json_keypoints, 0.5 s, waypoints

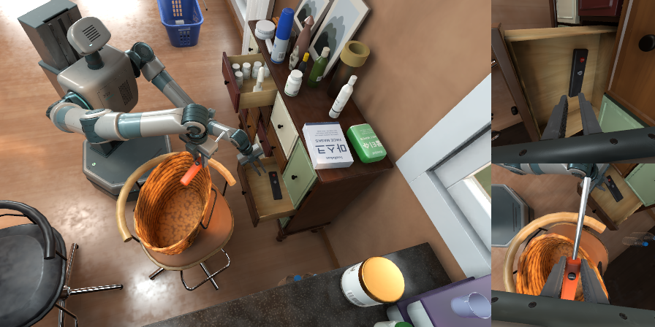R 720 -167 549, -2 7 -100, 99 -10 -2, 29. L 878 154 144, 59 7 -81, 53 72 45, 22. Camera 1054 -608 1443, -18 50 -85, 87 49 10
{"right": {"points": [722.2, -175.5, 669.1, 695.6, -164.5, 550.1, 744.6, -169.6, 548.8]}, "left": {"points": [807.5, 145.7, 240.5, 889.3, 168.8, 153.2, 867.0, 138.4, 134.5]}}

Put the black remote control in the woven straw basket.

{"right": {"points": [711.2, -291.0, 642.9, 699.0, -295.8, 523.2, 718.3, -290.4, 522.7]}, "left": {"points": [879.3, 167.8, 168.6, 973.2, 172.1, 91.9, 949.6, 155.3, 70.5]}}
